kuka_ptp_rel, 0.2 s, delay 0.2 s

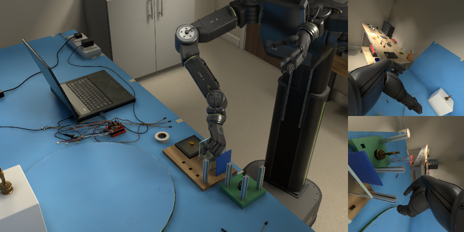R joints 78 27 -110 93 19 -35 24, 589 -25 151, 61 -19 -77, 29 96 0, 16, tips 13 19 104, 13 59 106, 6 36 62, -8 33 56, -18 33 50. L joints -37 128 66 135 55 -72 172, 502 130 572, 71 -61 -36, -61 -78 12, 81, tips 13 10 103, 18 -89 104, 3 -89 105, -11 -90 102, -24 -88 86. Torso joints 782. Base. Camera 1505 604 1142, -61 -53 -59, -65 76 0

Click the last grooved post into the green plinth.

R: PTP_REL {A1 -0.57, A2 -0.21, A3 0.09, A4 -0.53, A5 -0.54, A6 0.20, A7 0.15}
R: GRIP(16.5)
